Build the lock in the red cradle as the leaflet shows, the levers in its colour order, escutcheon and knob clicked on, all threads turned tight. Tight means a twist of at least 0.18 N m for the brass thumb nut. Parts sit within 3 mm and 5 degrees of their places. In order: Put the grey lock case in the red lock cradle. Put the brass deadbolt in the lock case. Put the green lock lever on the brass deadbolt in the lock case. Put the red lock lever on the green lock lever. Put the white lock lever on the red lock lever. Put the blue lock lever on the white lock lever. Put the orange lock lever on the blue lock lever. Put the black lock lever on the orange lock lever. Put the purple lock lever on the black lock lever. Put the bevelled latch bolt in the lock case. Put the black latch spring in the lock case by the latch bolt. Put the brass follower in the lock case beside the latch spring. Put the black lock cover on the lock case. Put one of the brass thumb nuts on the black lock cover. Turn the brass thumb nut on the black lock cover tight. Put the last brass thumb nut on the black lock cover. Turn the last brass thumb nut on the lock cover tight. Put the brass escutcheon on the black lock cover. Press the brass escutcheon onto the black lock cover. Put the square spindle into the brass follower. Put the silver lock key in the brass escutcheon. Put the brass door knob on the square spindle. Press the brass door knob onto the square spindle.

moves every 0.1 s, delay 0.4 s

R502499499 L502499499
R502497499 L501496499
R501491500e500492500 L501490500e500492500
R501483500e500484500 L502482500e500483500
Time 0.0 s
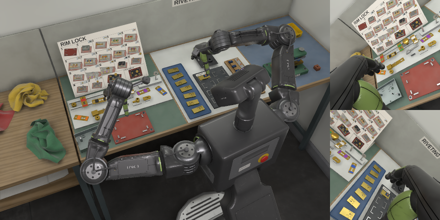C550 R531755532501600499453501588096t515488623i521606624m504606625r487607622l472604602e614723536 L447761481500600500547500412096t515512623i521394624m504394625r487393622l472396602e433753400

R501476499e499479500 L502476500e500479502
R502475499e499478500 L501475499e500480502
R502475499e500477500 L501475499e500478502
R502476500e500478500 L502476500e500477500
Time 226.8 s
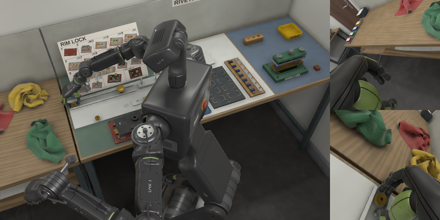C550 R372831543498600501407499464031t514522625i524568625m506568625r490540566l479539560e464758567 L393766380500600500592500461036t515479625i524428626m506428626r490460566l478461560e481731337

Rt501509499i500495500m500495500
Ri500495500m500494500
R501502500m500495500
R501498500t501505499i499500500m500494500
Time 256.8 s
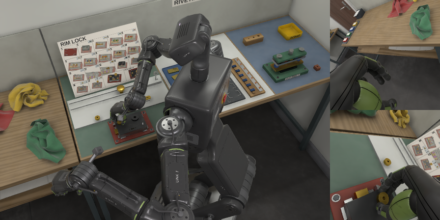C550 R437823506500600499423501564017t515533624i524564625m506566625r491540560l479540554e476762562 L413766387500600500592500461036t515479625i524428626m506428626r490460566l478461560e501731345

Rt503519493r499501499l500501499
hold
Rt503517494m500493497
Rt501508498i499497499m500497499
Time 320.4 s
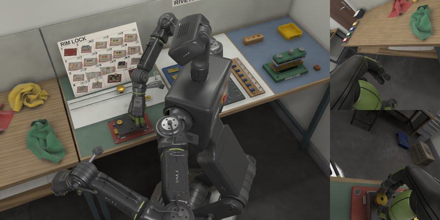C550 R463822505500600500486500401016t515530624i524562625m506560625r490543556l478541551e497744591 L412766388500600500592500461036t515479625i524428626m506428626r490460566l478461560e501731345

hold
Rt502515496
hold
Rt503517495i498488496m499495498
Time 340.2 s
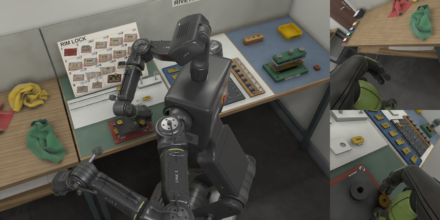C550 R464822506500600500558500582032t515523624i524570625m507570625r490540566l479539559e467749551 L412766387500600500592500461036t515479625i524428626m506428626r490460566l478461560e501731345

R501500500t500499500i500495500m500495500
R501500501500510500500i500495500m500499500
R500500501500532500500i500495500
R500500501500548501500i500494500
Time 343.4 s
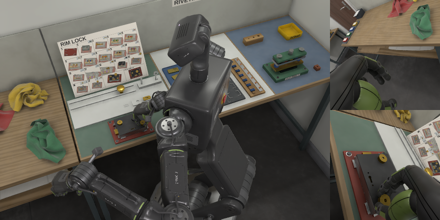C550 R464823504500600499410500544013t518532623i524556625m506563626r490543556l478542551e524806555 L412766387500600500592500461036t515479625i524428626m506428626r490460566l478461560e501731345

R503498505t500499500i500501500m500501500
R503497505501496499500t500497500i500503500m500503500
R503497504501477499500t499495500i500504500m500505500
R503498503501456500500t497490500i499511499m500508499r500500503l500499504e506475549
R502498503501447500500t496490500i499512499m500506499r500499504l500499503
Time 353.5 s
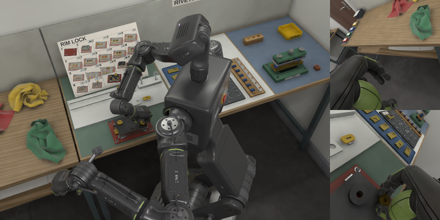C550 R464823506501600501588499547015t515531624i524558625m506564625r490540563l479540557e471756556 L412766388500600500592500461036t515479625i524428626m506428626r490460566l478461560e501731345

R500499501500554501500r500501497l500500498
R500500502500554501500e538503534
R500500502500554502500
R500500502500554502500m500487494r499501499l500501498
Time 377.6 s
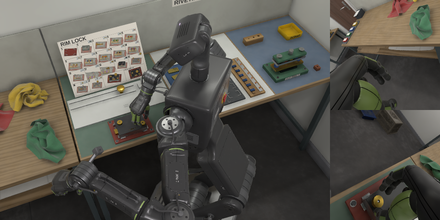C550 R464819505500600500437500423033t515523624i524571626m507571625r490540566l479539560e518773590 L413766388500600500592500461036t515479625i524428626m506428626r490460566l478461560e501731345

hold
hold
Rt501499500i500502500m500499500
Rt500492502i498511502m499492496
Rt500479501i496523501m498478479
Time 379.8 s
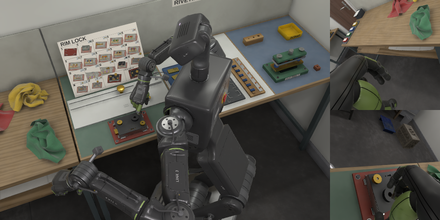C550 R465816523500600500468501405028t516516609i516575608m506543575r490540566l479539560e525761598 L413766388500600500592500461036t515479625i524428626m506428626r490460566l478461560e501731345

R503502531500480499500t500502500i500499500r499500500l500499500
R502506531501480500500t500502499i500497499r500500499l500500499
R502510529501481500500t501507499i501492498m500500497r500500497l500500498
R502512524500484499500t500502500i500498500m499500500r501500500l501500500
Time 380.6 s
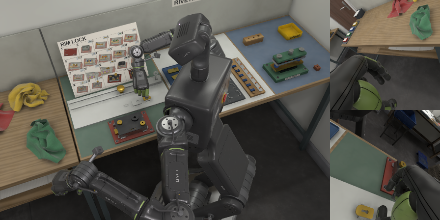C550 R466819548501600500523500403015t517525605i518566606m507543572r490540564l479539558e524759599 L413766388500600500592500461036t515479625i524428626m506428626r490460566l478461560e501731345

hold
hold
hold
hold
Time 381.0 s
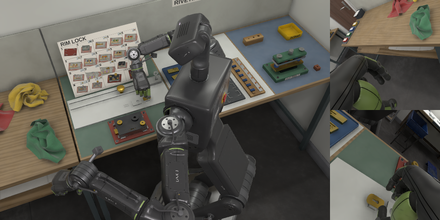C550 R466826553502600500536500407019t517523606i517571608m506543574r490540566l478539560e521761597 L413766388500600500592500461036t515479625i524428626m506428626r490460566l478461560e501731345

hold
R501499500
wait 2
R501505500499499501500
R501511500499499502500
R501514500
R501514500500499501500
R501512500e497501499
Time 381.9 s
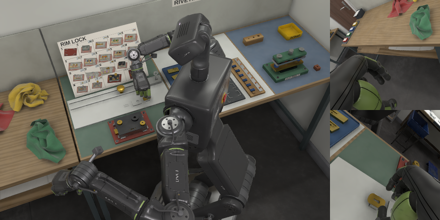C550 R466826553502600501536500407019t517523606i517571608m506543574r490540566l478539560e521761597 L413766388500600500592500461036t515479625i524428626m506428626r490460566l478461560e501731345

R501509500e498501499
R500504500e499502499
hold
hold
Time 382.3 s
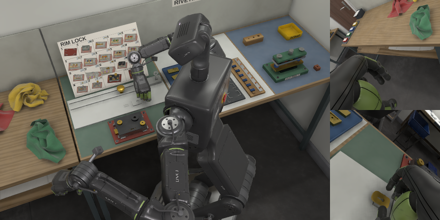C550 R466832552500600500537500407019t517523606i517571608m506543574r490540566l478539560e521763596 L413766388500600500592500461036t515479625i524428626m506428626r490460566l478461560e501731345

R501499501t501505500i501495500
hold
Ri501495500
Rt500498500i501495500
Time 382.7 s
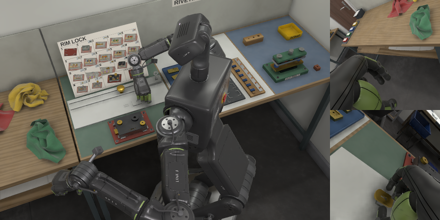C550 R466834552500600500538500407019t517523606i517571608m506543574r490540566l478539560e521764596 L413766388500600500592500461036t515479625i524428626m506428626r490460566l478461560e501731345

Rt500499499i500498499
Rt500502499i501496498m500500497r500500498l501500497
Rt500503499i500497498r500500497
Rt500504499i500495498m500500497
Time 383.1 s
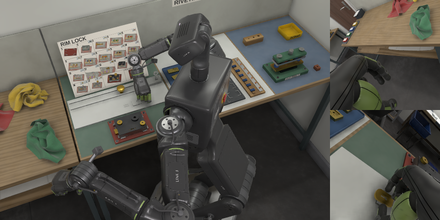C550 R466834552500600500538500407014t517526607i518566608m506543574r490540566l478539560e521764596 L413766388500600500592500461036t515479625i524428626m506428626r490460566l478461560e501731345

Rm500500497r500500497l501500497
R501496501t500503499i500497499m500500497r500500497
R501492500i500497500m500500497
R501491500m500500497r500500497l500500498
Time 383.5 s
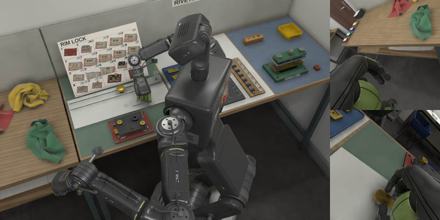C550 R466834552500600500537500407011t517528606i518563607m506543571r490540563l479539557e521764596 L413766388500600500592500461036t515479625i524428626m506428626r490460566l478461560e501731345

R501491500t500503499i500496499m500500497r500501498l500501498
R501490500i501495498r500501498
R501490500m500501498
R501493500r500501499l500501499
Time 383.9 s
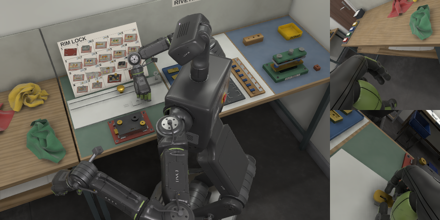C550 R466832552500600500537500407009t517529606i518563608m506544568r490540560l479539554e521763596 L413766388500600500592500461036t515479625i524428626m506428626r490460566l478461560e501731345

hold
hold
Rr499501499
R501498500
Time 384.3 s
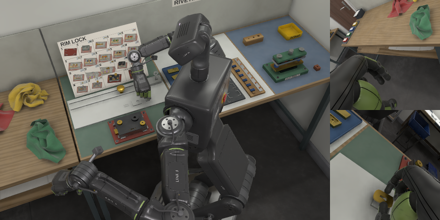C550 R466828552500600500538500407009t518530606i518563608m506544565r490541559l479540553e521762597 L413766388500600500592500461036t515479625i524428626m506428626r490460566l478461560e501731345

R500489497
R498480491
R493479476
R488482460
R486489452e470502489
R485494450
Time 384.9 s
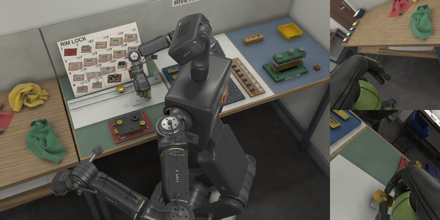C550 R466825551500600500537500407009t518530607i518563608m506545565r490542557l478541552e521760597 L413766388500600500592500461036t515479625i524428626m506428626r490460566l478461560e501731345

R485498449
R485500449
R485501450
R486503451
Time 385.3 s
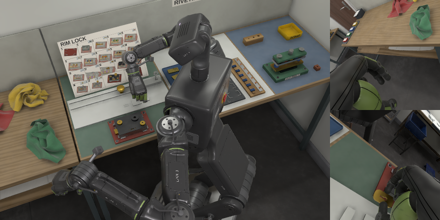C550 R461819534500600500538500407009t518530607i518563608m506545565r490542557l478541552e509762592 L413766388500600500592500461036t515479625i524428626m506428626r490460566l478461560e501731345

R488508457
R491513465500501500500e479508476
R495513480
R499510494
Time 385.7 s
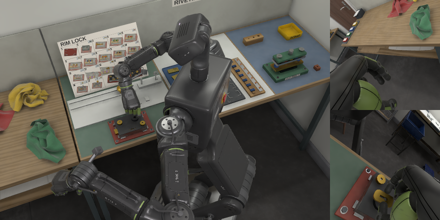C550 R454819511500600500538500407009t518530607i518563608m506545565r490542557l478541552e495767581 L412766388500600500592500461036t515479625i524428626m506428626r490460566l478461560e501731345

R501506500
R502501501499500501500
hold
hold
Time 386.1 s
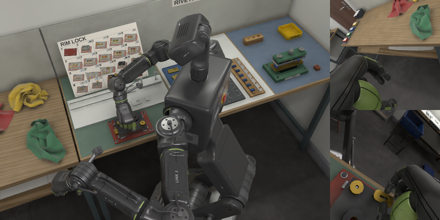C550 R451824498501600501537500407009t518530607i518563608m506545565r490542557l478541552e489770573 L412766387500600500592500461036t515479625i524428626m506428626r490460566l478461560e501731345

R501500500500499500500
R501502500
R501503500500499500500
R501502500
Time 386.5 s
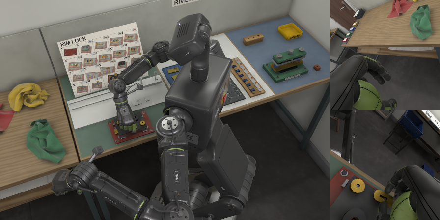C550 R451826498500600500537500407009t518530607i518563608m506545565r490542557l478541552e490770573 L413766388500600500592500461036t515479625i524428626m506428626r490460566l478461560e501731345

hold
hold
R501500501
R502500501501501501500
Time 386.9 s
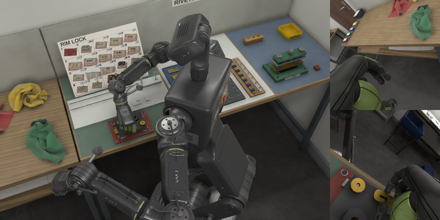C550 R451827498500600500538500408009t518530607i518563608m506545565r490542557l478541552e489771573 L412766388500600500592500461036t515479625i524428626m506428626r490460566l478461560e501731345

R502501501
R501501501500500500500
R501501501
R501502501
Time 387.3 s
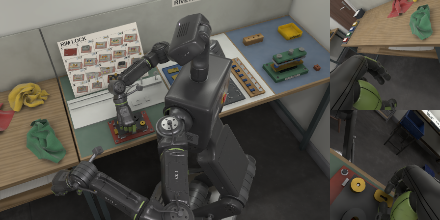C550 R451827498500600500538500408009t518530607i518563608m506545565r490542557l478541552e489771573 L412766388500600500592500461036t515479625i524428626m506428626r490460566l478461560e501731345

hold
hold
R501501501t499502499i500496499
R501500501t500501500i500499500
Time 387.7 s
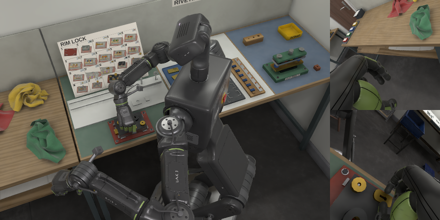C550 R451827498500600500537500407009t518530607i518563608m506545565r490542557l478541552e490771573 L413766388500600500592500461036t515479625i524428626m506428626r490460566l478461560e501731345

Rt500499500i500501500
Rt500496500i500503500
Rt500494501i500505500
Rt500496500
R501497500i499504500m500499504r500500502l500499502
R501494500t499500499m500500506l500500503
R501493500m500499507r500499506l500499503
R501494501m500500505
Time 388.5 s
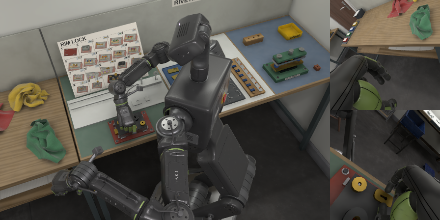C550 R451828498500600501537500407015t518526607i518566608m506545565r490542557l478541552e490771573 L412766388500600500592500461036t515479625i524428626m506428626r490460566l478461560e501731345

R502494501m500500504r500500504l500500502
R502494500r500500502l500500502
R501496500r500500502
Rl500500502
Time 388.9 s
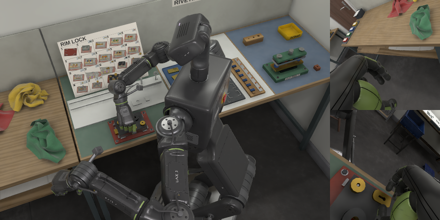C550 R451826498500600501537501407017t517525606i517569608m506544571r490541561l478540555e489770573 L412766388500600500592500461036t515479625i524428626m506428626r490460566l478461560e501731345

Rl501500501
Rr500499501l501500501
Rt501505500i501495500l501499502
hold
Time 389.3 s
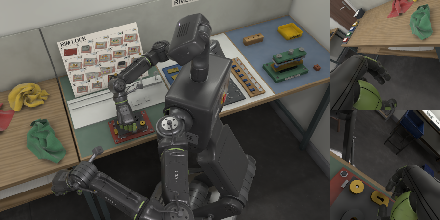C550 R451824498500600501537501407017t517525606i517569608m506544574r490541564l478540557e489770573 L412766388500600500592500461036t515479625i524428626m506428626r490460566l478461560e501731345

R502500501i501495500
Ri500495500
R502500501i500495500
R502501501t500501500i501495500
Rt500503500i501495500
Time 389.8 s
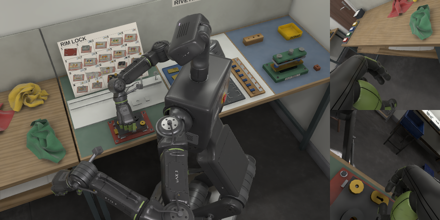C550 R451824498500600501537500407010t518529606i518565608m506544574r490540566l479539560e489770573 L412766388500600500592500461036t515479625i524428626m506428626r490460566l478461560e501731345

R502500501t500504500i501495500
R502500501t500504500i500495500
Rt500504500i500495500
R501501501i501495500
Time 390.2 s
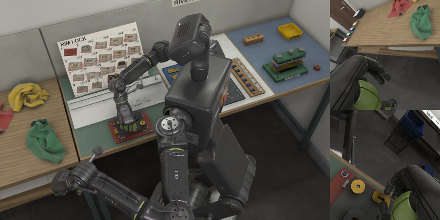C550 R451825498500600500537500407006t518531606i518560608m506544574r490540566l479539560e490770574 L412766388500600500592500461036t515479625i524428626m506428626r490460566l478461560e501731345

R501502501t500503500
R501503501t499503500i500498499
R501504500t500503500
R501504500t500504500
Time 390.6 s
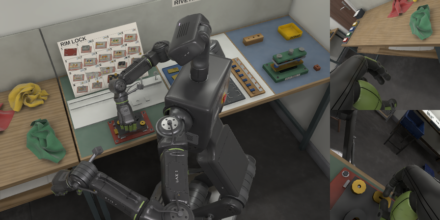C550 R451825498500600500537500407000t518535606i519554608m506544574r490540566l479539560e490770574 L412766388500600500592500461036t515479625i524428626m506428626r490460566l478461560e501731345

R501504501t500504500i500500501
R501506501t500504500
R501508501t500504500
R502510501t501505497i501496498m500500499r500500499l500500499
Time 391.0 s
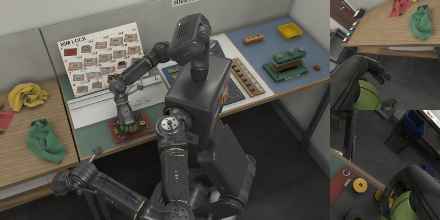C550 R451827498500600500537500407000t517538606i519551607m506544574r490540566l479539560e490771573 L413766388500600500592500461036t515479625i524428626m506428626r490460566l478461560e501731345

R502512501t502510494i502491495m500500497r500500497l501500497
R502514501t502514491i502487492
R502515502m500500497r500500497
R501516503t502514493i502488494m500500497r500500497l501500497
Rm500500497
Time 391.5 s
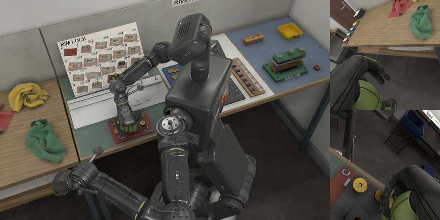C550 R451827498500600500537500407000t517540606i520551606m506544574r490540566l479539560e490771573 L413766388500600500592500461036t515479625i524428626m506428626r490460566l478461560e501731345

Rm500500497r500500497
Rm500500497r500501497l500500498
Rm500500497l500500498
Rm500500497r500501497l500500498
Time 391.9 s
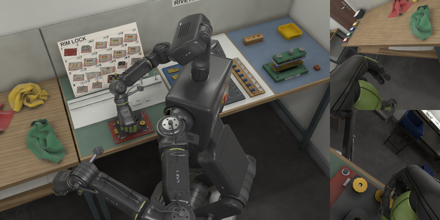C550 R451828498500600499537499407000t518540604i520550604m507544570r490540562l479539556e490772573 L413766387500600500592500461036t515479625i524428626m506428626r490460566l478461560e501731345

Rm500500497l500501498
R502515503t501512495i501490496r500501498
R502512503t501509497i501493498m500501498
R502508503t500507499i500495500r500501499l500501499
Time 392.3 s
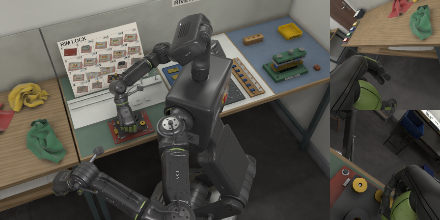C550 R451828498500600499537499407000t518540604i520550604m507544566r490540559l479539553e490772573 L413766387500600500592500461036t515479625i524428626m506428626r490460566l478461560e501731345

R502505503t500505499i500496500r499501499
R501502502t500504499i500497500
R501499502t501500500i499502501m500500502r500500501l500500501
R501496502t500492503i498512502m500499505r500499506l501498506
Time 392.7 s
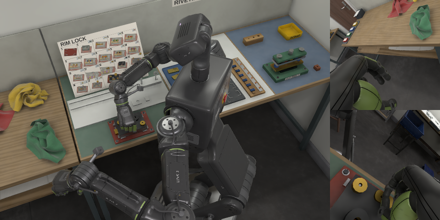C550 R451828498500600500537500407000t518540604i520550605m507545563r490541557l478541551e490772573 L413766387500600500592500461036t515479625i524428626m506428626r490460566l478461560e501731345

R501495501t500486501i498518501m500497508r501497506l501498505
Rt499486502m500499509r500499508l501498507
hold
Rt500497500m500501504l500500503
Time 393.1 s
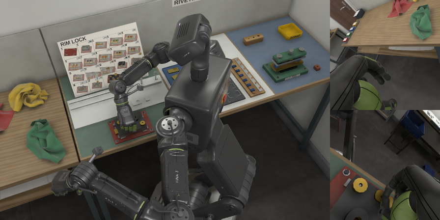C550 R451827498500600501537500407000t518538605i519553607m507545565r490541558l478541553e490771573 L412766388500600500592500461036t515479625i524428626m506428626r490460566l478461560e501731345

hold
Rt500500499
hold
hold
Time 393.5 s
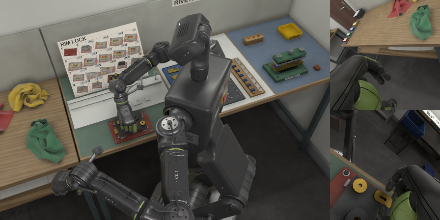C550 R451826498500600501537501407016t517525607i517569607m507544574r490540566l479539559e490771573 L412766388500600500592500461036t515479625i524428626m506428626r490460566l478461560e501731345

R501501500
R501503500
R501504500e499500499
R500504500500501500500t500505500i500496500e498499499
hold
Ri500496500
Ri501496500
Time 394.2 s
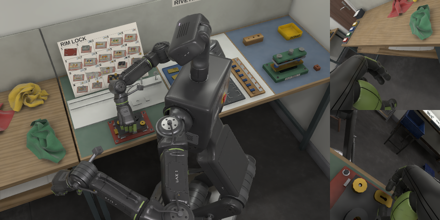C550 R451827498500600501537501407016t517525606i517569607m507544574r490540566l479539560e490771573 L412766388500600500592500461036t515479625i524428626m506428626r490460566l478461560e501731345

Ri500496500
Rt500497500i500498500
Rt500499499i500500499m500500499r500500499l500500499
Ri500500499m500500498r500500498l500500498
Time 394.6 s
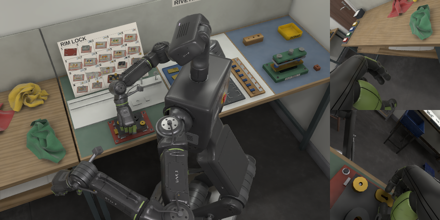C550 R451828498500600501537501407009t517530606i518564608m507544574r490540566l479539560e490771573 L412766388500600500592500461036t515479625i524428626m506428626r490460566l478461560e501731345

Rt500502500i500498500m500500497
Ri500498500r500501498l501501498
Rm500500498
hold
Rr500500499
R501499501
R501498501
R501497501
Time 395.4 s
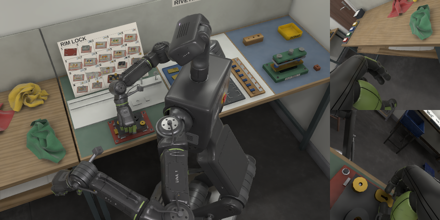C550 R451828498500600501537501407009t517530606i518563608m507544570r490541563l479540557e490771573 L413766388500600500592500461036t515479625i524428626m506428626r490460566l478461560e501731345

hold
R501497501
hold
R501498501
Rt501500500
hold
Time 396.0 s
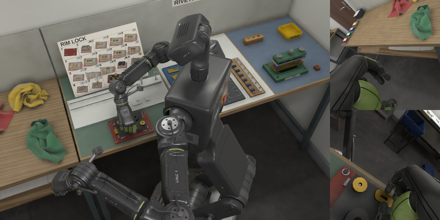C550 R451828498500600501537501407008t517530606i518564608m507544570r490541562l479540557e490771573 L412766388500600500592500461036t515479625i524428626m506428626r490460566l478461560e501731345

hold
Rt500499500
Rt500498500i500501499m500500501r500500501l500500501
Rt499496500i499504499m500500503r500500502l500500502
Rt499495500i499505499m499500504r500499503l500499503
Ri499504500r500500502l500500502
Rr500500502l500499501
R501497500
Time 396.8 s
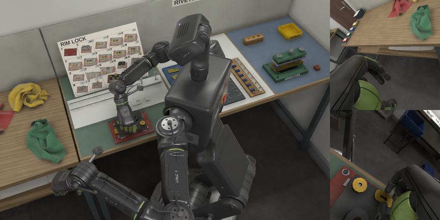C550 R451827498500600501537501407010t518529606i518564608m507544571r490541563l479540557e490771573 L412766388500600500592500461036t515479625i524428626m506428626r490460566l478461560e501731345

R501495500
R502493500
R502493500
R501494501
